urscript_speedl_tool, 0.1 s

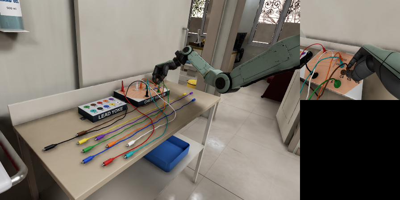R 73 340 1091, -32 83 -46, -77 5 64, 0, tips 18 43 148, 22 69 150, 8 54 76, -14 52 67. Base. Camera 424, 4 40 92, 100 -9 0

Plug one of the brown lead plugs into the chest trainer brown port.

speedl(in_tool([0.023, 0.004, 0.017, 0.00, 0.00, 0.00]), a=5)
rq_move(254)
set_thumb([0.000, 0.000, 0.000])
set_index([0.000, 0.000, 0.000])
set_middle([0.000, 0.000, 0.000])
set_ring([0.000, 0.000, 0.000])
set_base([0.000, 0.000, 0.00])
